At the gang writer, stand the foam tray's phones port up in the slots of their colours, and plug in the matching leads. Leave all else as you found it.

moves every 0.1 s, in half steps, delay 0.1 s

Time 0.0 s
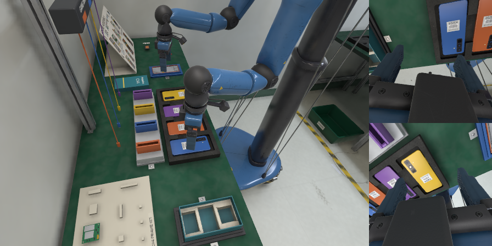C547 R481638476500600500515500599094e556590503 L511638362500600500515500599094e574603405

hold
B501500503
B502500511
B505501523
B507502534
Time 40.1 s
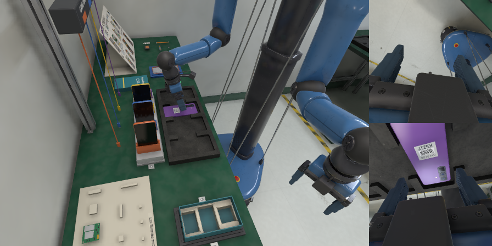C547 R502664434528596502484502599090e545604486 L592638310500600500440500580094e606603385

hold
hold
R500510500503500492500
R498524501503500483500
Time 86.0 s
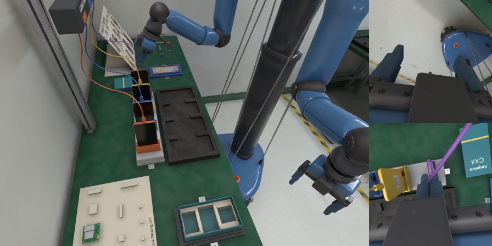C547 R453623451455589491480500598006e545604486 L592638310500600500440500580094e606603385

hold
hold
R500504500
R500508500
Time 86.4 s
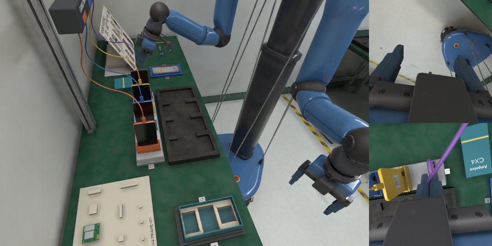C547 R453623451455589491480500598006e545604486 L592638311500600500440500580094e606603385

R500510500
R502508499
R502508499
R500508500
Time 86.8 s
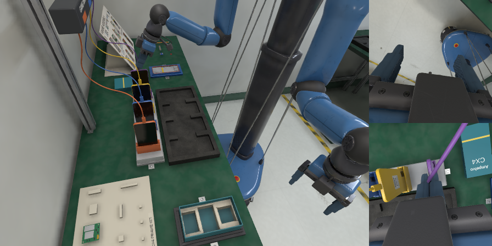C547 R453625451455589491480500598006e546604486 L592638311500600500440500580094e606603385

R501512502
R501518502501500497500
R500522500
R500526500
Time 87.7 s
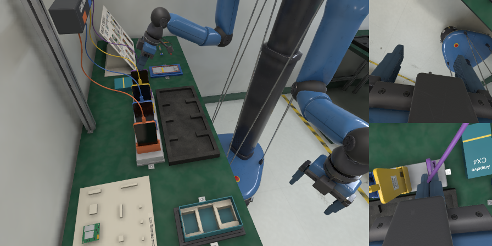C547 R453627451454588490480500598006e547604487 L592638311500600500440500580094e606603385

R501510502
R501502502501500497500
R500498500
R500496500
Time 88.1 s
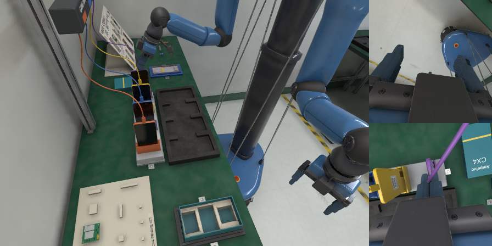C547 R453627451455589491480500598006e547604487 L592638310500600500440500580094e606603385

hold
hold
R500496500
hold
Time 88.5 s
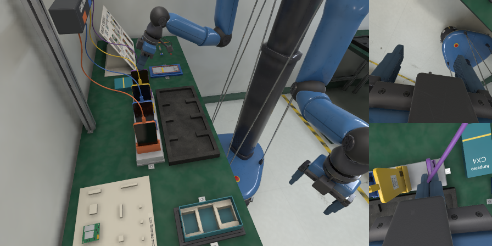C547 R453627451455589491480500598006e547604487 L592638310500600500440500580094e606603385

hold
R500502500
R500504500500500500524
hold
hold
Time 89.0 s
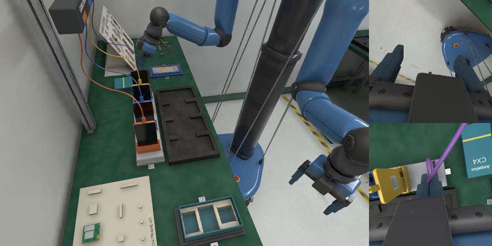C547 R452627451455589491480500598006e547604487 L592638310500600500440500580094e606603385

hold
hold
hold
hold
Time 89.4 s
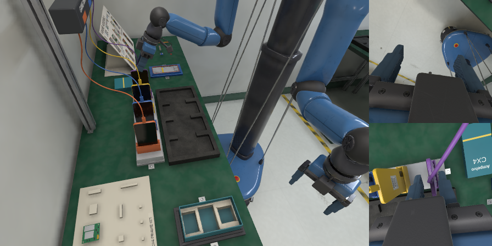C547 R453627451455589491480500598030e547604487 L592638311500600500440500580094e606603385

hold
R515492504
R530484507
R543476510
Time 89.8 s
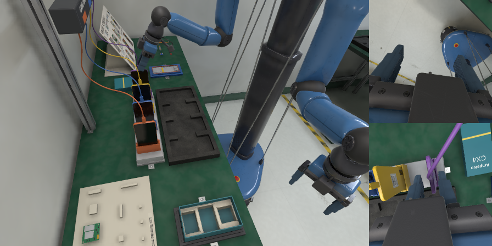C547 R455626451455589491480500598030e548604487 L592638310500600500440500580094e606603385

R555470512500500500522
R565468514
R565472514500500500530
R553478512
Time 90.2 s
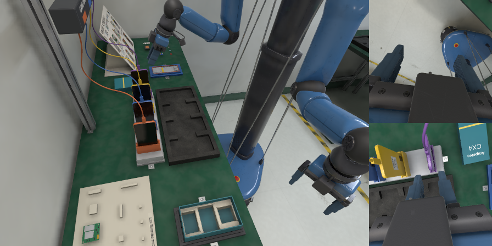C547 R468619454455589491480500598030e556603492 L592638311500600500440500580094e606603385

R539484507
R521492505
R505498502
hold
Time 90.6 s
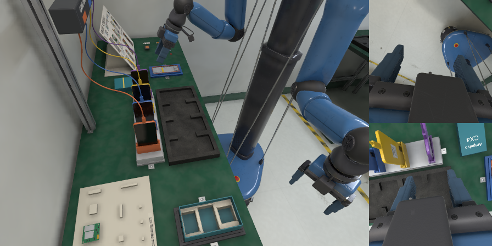C547 R475617456455589491480500598060e563601496 L592638311500600500440500580094e606603385

hold
hold
hold
hold
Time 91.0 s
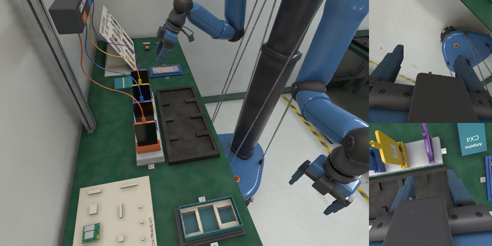C547 R475617456455589491480500598060e563601496 L592638310500600500440500580094e606603385

hold
hold
hold
hold
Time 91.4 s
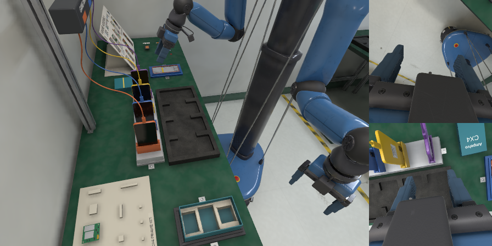C547 R475617456455589491480500598060e563601496 L592638311500600500440500580094e606603385

done
